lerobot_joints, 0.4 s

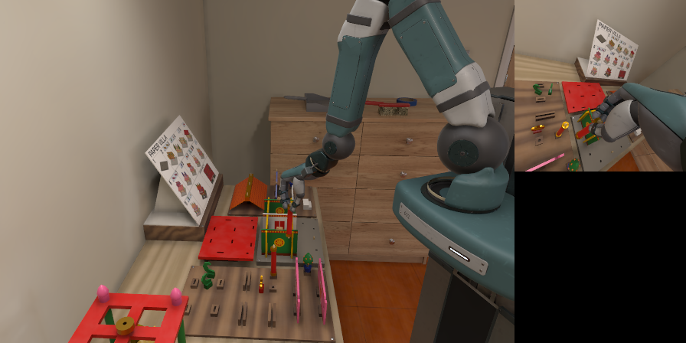R joints 61 28 145 -30 13, 269 -333 233, 13 5 -99, 31 -95 0, 9, tips 15 34 124, 22 57 125, 4 60 125. Torso joints 785. Base. Camera 642 480 745, -30 -86 -42, -94 33 -1
{"j1.pos": 61.1, "j2.pos": 27.7, "j3.pos": 145.0, "j4.pos": -30.4, "j5.pos": 13.3, "grip.pos": 10, "thumb_x.pos": 15.5, "thumb_y.pos": 34.4, "thumb_z.pos": 123.6, "index_x.pos": 21.5, "index_y.pos": 57.2, "index_z.pos": 124.8, "middle_x.pos": 4.0, "middle_y.pos": 60.4, "middle_z.pos": 125.2, "t1.pos": 784.9, "forward.pos": 0.0, "left.pos": 0.0, "turn_left.pos": 0.0}

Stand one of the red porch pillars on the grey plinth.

{"j1.pos": 72.7, "j2.pos": 33.5, "j3.pos": 142.5, "j4.pos": -33.5, "j5.pos": 13.3, "grip.pos": 0, "thumb_x.pos": 16.5, "thumb_y.pos": 50.8, "thumb_z.pos": 117.4, "index_x.pos": 20.1, "index_y.pos": 47.4, "index_z.pos": 120.8, "middle_x.pos": 4.4, "middle_y.pos": 52.4, "middle_z.pos": 122.1, "t1.pos": 784.9, "forward.pos": 0.0, "left.pos": 0.0, "turn_left.pos": 0.0}
